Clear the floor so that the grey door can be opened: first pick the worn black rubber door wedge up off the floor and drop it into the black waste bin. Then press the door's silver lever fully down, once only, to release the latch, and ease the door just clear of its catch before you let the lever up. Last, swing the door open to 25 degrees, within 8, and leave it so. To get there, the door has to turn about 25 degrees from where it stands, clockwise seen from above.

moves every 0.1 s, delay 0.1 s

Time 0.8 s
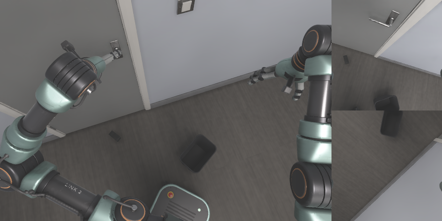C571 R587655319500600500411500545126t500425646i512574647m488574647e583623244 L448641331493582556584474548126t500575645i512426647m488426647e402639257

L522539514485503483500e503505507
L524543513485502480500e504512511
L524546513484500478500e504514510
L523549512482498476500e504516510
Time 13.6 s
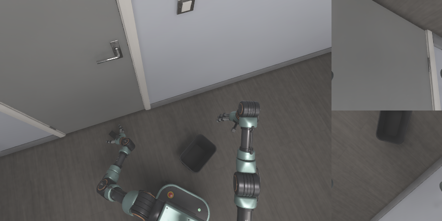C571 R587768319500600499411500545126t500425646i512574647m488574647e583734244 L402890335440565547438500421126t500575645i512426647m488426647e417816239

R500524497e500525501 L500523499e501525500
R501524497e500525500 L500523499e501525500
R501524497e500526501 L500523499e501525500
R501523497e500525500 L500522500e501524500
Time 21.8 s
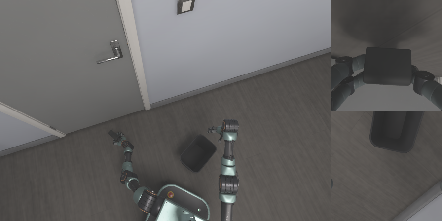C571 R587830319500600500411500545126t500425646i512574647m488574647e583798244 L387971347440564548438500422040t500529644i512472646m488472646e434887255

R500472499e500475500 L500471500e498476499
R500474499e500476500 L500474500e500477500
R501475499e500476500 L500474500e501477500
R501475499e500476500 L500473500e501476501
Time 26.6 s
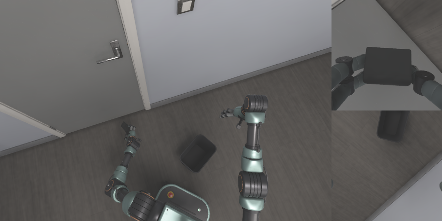C571 R587749319500600500411500545126t500425646i512574647m488574647e583717244 L432890342475575561448543426040t500529644i512472646m488472646e430810238

L549493490503500481500
L547493489502500481500
L547493488502500480500
L546493487501500480500
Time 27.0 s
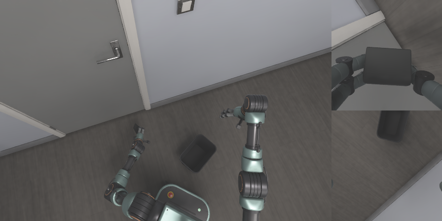C571 R587749319500600500411500545126t500425646i512574647m488574647e583717244 L452888337495577564462557427040t500529644i512472646m488472646e430811233

L547493487501499480500
L547493487500499481500
L546494487499499481500
L547494486498498481500
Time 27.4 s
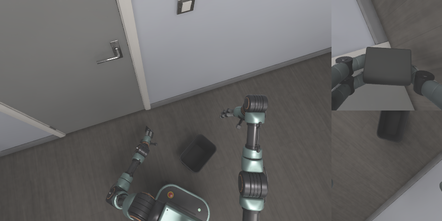C571 R587749319500600500411500545126t500425646i512574647m488574647e583717244 L471886332515576564480565427040t500529644i512472646m488472646e432813228

L546494485498498481500
L547494484497498481500
L546495483495497481500
L547495484494497482500
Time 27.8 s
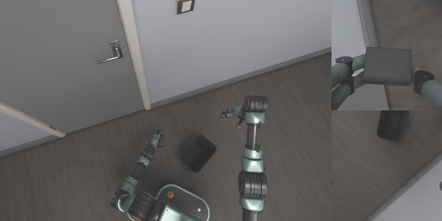C571 R587749319500600500411500545126t500425646i512574647m488574647e583717244 L490885326532572561500565424040t500529644i512472646m488472646e438816223

L547496484493497482500
L547497483493497482500
L546498483492497483500
L546500483491498484500
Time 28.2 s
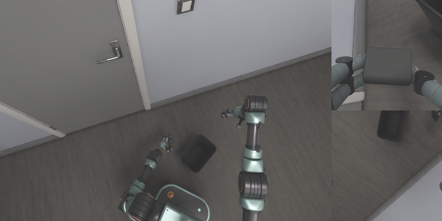C571 R587749319500600500411500545126t500425646i512574647m488574647e583717244 L510884319547568556519554418040t500529644i512472646m488472646e447820218

L547502483490498484500
L546505481489498484500
L546507481489497485500
L547510480488497485500
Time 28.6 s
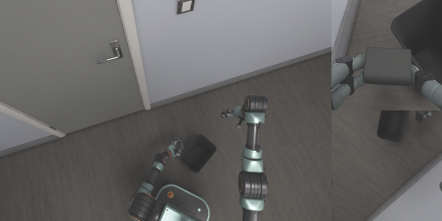C571 R587749319500600500411500545126t500425646i512574647m488574647e583717244 L529885311560564548532536412040t500529644i512472646m488472646e459823215

L546512480488497486500
L543513480488498488500
L539513480489498490500
L532511483491498492500
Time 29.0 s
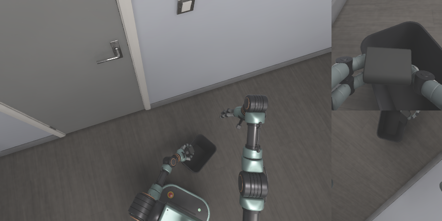C571 R587749319500600500411500545126t500425646i512574647m488574647e583717244 L548891303569560540541514410040t500529644i512472646m488472646e473824214

L526509486493498493500
L517505491495499495500
L510503493497499497500
L505501496
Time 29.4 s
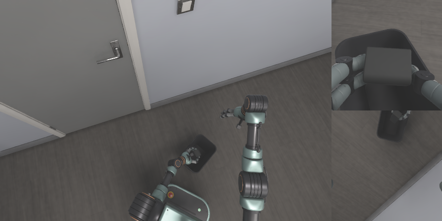C571 R587749319500600500411500545126t500425646i512574647m488574647e583717244 L557894297573557536544501410040t500529644i512472646m488472646e480824214

hold
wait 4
L499500500
hold
hold
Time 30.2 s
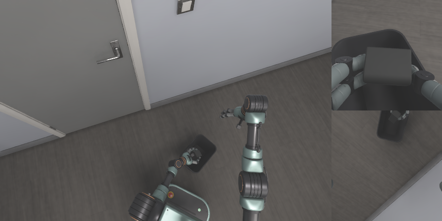C571 R587749319500600500411500545126t500425646i512574647m488574647e583717244 L558895297573557536544501410040t500529644i512472646m488472646e481824214

hold
L500502499
L500507499
L500515500
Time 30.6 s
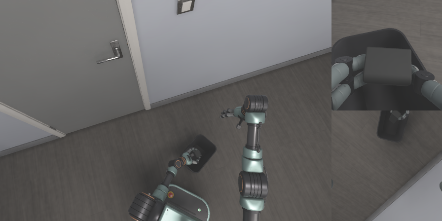C571 R587749319500600500411500545126t500425646i512574647m488574647e583717244 L558896297573557536544501410040t500529644i512472646m488472646e481824215

L500523500
L500530499
L500533499
L500531500
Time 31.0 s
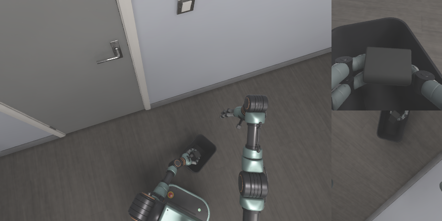C571 R587749319500600500411500545126t500425646i512574647m488574647e583717244 L558906297574557537544501410040t500529644i512472646m488472646e482824220

L499527500
L499519500
L500512500t500479494i500518495m500519495
Lt500493499i500506499m500506499
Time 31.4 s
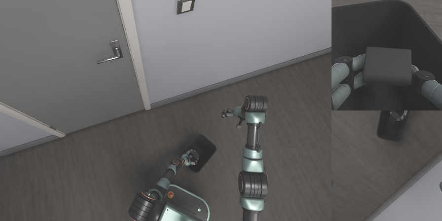C571 R587749319500600500411500545126t500425646i512574647m488574647e583717244 L558917297573557537544501410040t500529644i512472646m488472646e486823231

L500501499t500501500i500499500m500499500
Lt500501500i500498500m500498500
Lt500502500i500497500m500497500
Lt500502500i500497500m500497500
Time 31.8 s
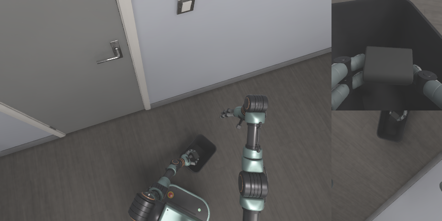C571 R587749319500600500411500545126t500425646i512574647m488574647e583717244 L558918297573557537544501410046t500533645i512469646m488469646e487823233

Lt500510500i500489500m500489500
L500498500t500511500m500490500
Lt500507500i500493500m500493500
Lt500502500
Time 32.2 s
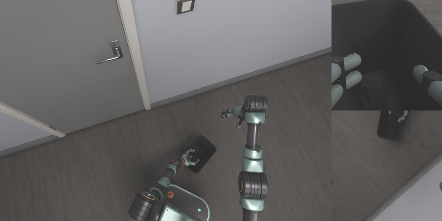C571 R587749319500600500411500545126t500425646i512574647m488574647e583717244 L558918297573557537544501410065t500542645i512460647m488460646e487823233

hold
hold
hold
hold
R500498498 L500498499
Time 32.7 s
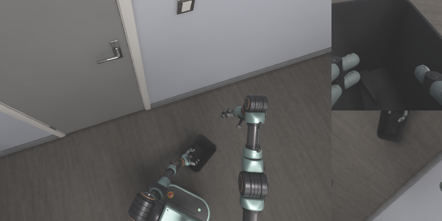C571 R587749319500600500411500545126t500425646i512574647m488574647e583717244 L558918297573557537544501410066t500543645i512459646m488459646e487823233

R500496498 L500496499e500497501
R500493498e501494500 L500492499e500493501
R500489498e501490500 L500488500e501489502
R500486498e501487500 L500485500e500486502
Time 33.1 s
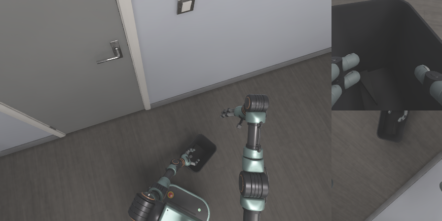C571 R587747319500600500411500545126t500425646i512574647m488574647e583715244 L558916297573557537544501410066t500543645i512459646m488459646e487821233

R500483498e500484500 L500482500e501483502
R500480498e501481500 L500479500e500480502
R500477498e501479500 L500476499e500479500
R500473497e501477500 L500473499e498478497
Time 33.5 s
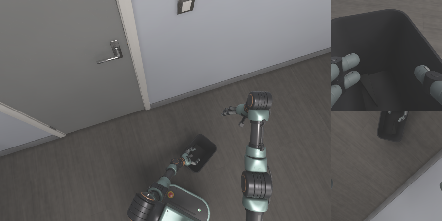C571 R587740319500600500411500545126t500425646i512574647m488574647e583709244 L558908297573557537544501410066t500543645i512459646m488459646e487815233

R500470497e500475499 L500470499e497478493
R500472498e500475499 L500472499e498478496
R500475498e500476500 L500474499e499477499
R500476499e501477500 L500475500e500477501
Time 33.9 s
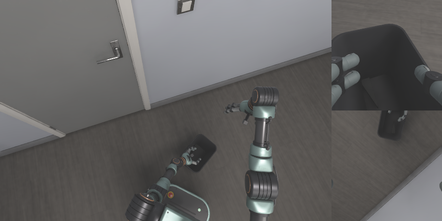C571 R587728319500600500411500545126t500425646i512574647m488574647e583699244 L558897297573557537544501410066t500543645i512459646m488459646e486805231

R500475499e500477500 L500474500e499477500
R500474499e500476500 L500473500e500476500
R500475498e500477500 L500475499e500476501
R500476498e500477500 L500476499e501477502
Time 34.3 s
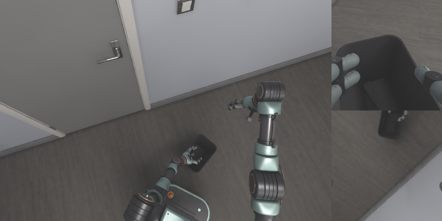C571 R587718319500600501411500545126t500425646i512574647m488574647e583689244 L558887297573557537544501410066t500543645i512459646m488459646e486796231

R500476498e500477500 L500475500e500476502
R500476498e500477500 L500475500e500477501
R500474498e500476500 L500474500e500477500
R500474498e500476500 L500474499e500477500
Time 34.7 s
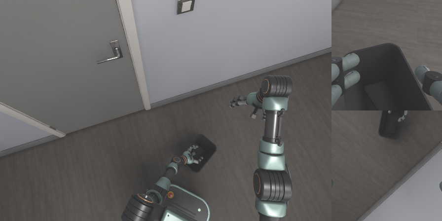C571 R587709319500600500411500545126t500425646i512574647m488574647e583679244 L558877297573557537544501410066t500543645i512459646m488459646e486786231

R500476498e500478500 L500476499e500477502
R500476498e501478500 L500476499e500477501
R500475499e500477500 L500474500e500477500
R500476498e500477500 L500475500e500477501
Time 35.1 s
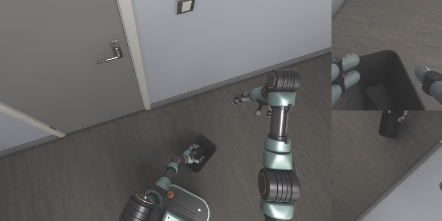C571 R587699319500600500411500545126t500425646i512574647m488574647e583669244 L558868297573557537544501410066t500543645i512459646m488459646e486776231

R500476498e500477500 L500475499e500477501
R500475498e500477500 L500475499e500477501
R500474498e500476500 L500474499e500476501
R500475498e500477500 L500475499e500477501
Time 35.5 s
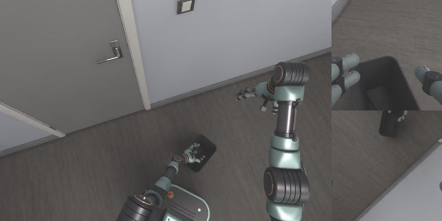C571 R587689319500600501411500545126t500425646i512574647m488574647e583659244 L558858297573557537544501410066t500543645i512459646m488459646e486766231

R500476498e500477500 L500475499e500477501
R500475498e500476500 L500475500e500476502
R500476498e500477500 L500475499e501476502
R500475498e500477500 L500474500e500476501
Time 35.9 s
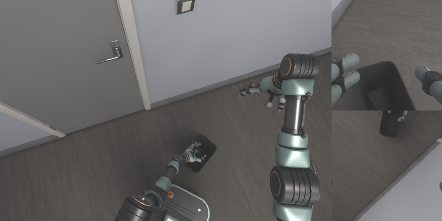C571 R587679319500600500411500545126t500425646i512574647m488574647e583649244 L558848297573557537544501410066t500543645i512459646m488459646e486756231

R500475498e500476500 L500474499e500477500
R500474498e500476500 L500474500e500476501
R500475498e500477500 L500475499e500476502
R500475498e500476500 L500474500e500476502
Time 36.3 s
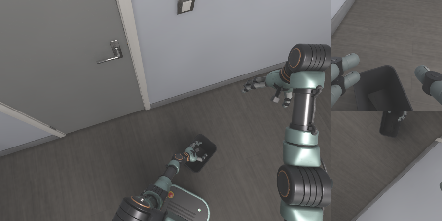C571 R587669319500600501411500545126t500425646i512574647m488574647e583639244 L558838297573557537544501410066t500543645i512459646m488459646e486746231

R500476498e500477500 L500476499e500476502
R500475498e500476500 L500475499e500476502
R500476497e500478500 L500475499e500477502
R500477497e500478500 L500476500e501476503
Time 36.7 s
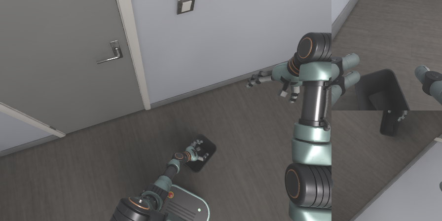C571 R587659319500600500411500545126t500425646i512574647m488574647e583629244 L558828297573557537544501410066t500543645i512459646m488459646e486736231

R500480497e500479501 L500479499e502476507
R500483498e500481501 L500482499e503477509
R500486498e500486501 L500486499e502482507
R500490497e500491500 L500490499e501490503
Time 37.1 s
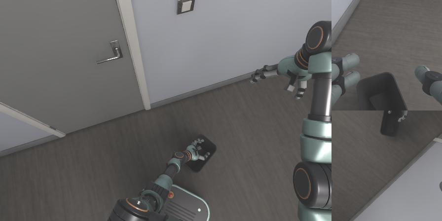C571 R587652319500600500411500545126t500425646i512574647m488574647e583620244 L558820297573557537544501410066t500543645i512459646m488459646e487726233

R500493497 L500493500e500495501
hold
hold
L500498500t500499500i500501500m500501500
L498496502t500495500i500505500m500505500
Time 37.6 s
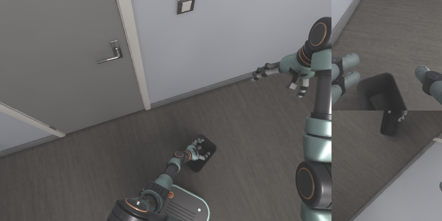C571 R587650319500600500411500545126t500425646i512574647m488574647e583618244 L558818297573557537544501410066t500543645i512459646m488459646e487723233

L495493505501501501500
L489490509502501502500i500503500m500503500
L484486514504502503500t500489499i500508499m500508499
L478481520505502504500t500497500i500503500m500503500
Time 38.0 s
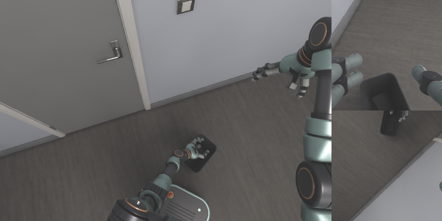C571 R587650319500600500411500545126t500425646i512574647m488574647e583617244 L556816299573558537543502410058t500538645i512463647m488463646e485724232

L474477525506502505500t500501500i500499500m500499500
L468473529507502507500t500504501
L465471530507502508500
L464470530507501510500i500499500m500499500
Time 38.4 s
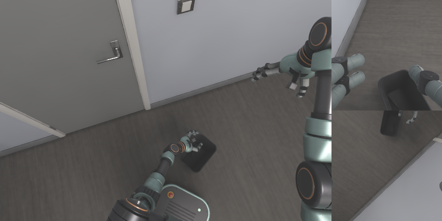C571 R587650319500600500411500545126t500425646i512574647m488574647e583617244 L546808310570560539540513409054t500536645i512465646m488465646e477725230

L463469530507500511500
R500499496 L464468530507500512500
L464468529507499512500
L464467529507498513500
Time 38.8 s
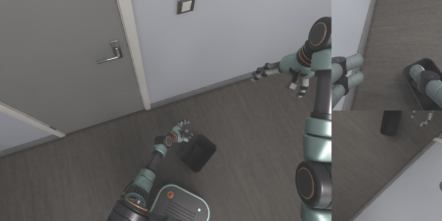C571 R587650319500600500411500545126t500425646i512574647m488574647e583617244 L531796322561566544536527411056t500537646i512464646m488464646e466725230

L464467528507497514500
L464468527507496515500
L463468527507495516500
L464469525506494516500
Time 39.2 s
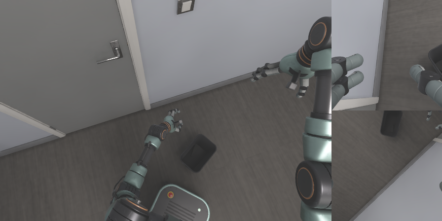C571 R587650319500600500411500545126t500425646i512574647m488574647e583617244 L516784335546571553532542415056t500537646i512464646m488464646e457723233

L465468525506493516500
L465467524506491516500
L466468523506491516500
L466469522505490516500
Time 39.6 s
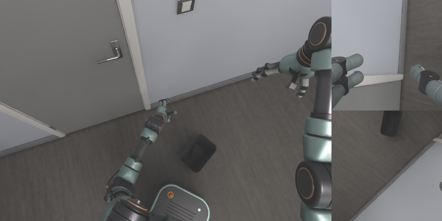C571 R587650319500600500411500545126t500425646i512574647m488574647e583617244 L501771346525574563529556422056t500537646i512464646m488464646e452721238

L467470520505489516500
L467470519504488515500
L467470518504487515500
L467470518504486514500
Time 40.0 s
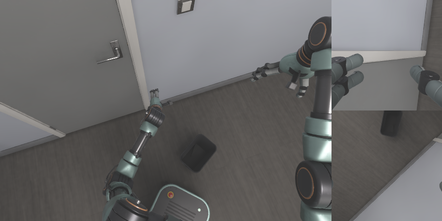C571 R587650319500600500411500545126t500425646i512574647m488574647e583617244 L486760355499572569526567431056t500537646i512464646m488464646e451719243

L468471517503486514500
L467470518503486514500
L466471518503486513500
L465471519503485513500
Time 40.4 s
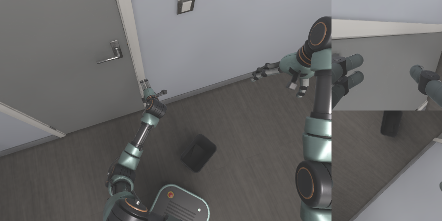C571 R587649319500600500411500545126t500425646i512574647m488574647e583617244 L472748364472566570525575439056t500537646i512464646m488464646e454717251

L464470520502485513500
L464469520502486513500
L463469520501486513500
L464471519501487512500
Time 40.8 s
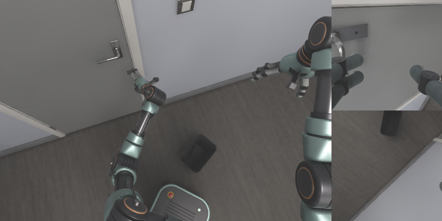C571 R587649320500600500411500545126t500425646i512574647m488574647e583617244 L457736372448556564522581447056t500537646i512464646m488464646e457713262

L467473517501489511500
L472478513501491509500
L479482510501493507500
L485486507500496505500
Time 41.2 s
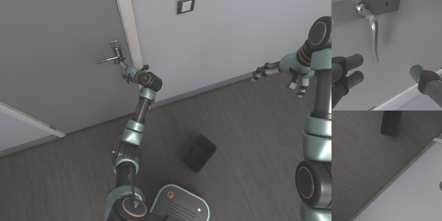C571 R587649320500600500411500545126t500425646i512574647m488574647e583617244 L443725380430546555518585451056t500537646i512464646m488464646e460706272

L491491503500498503500
L496495500
L499497499
hold
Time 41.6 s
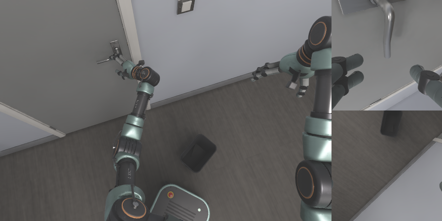C571 R587649320500600500411500545126t500425646i512574647m488574647e583617244 L438722382426543551516586452056t500537646i512464646m488464646e461704275

hold
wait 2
L501498497
hold
L501498497
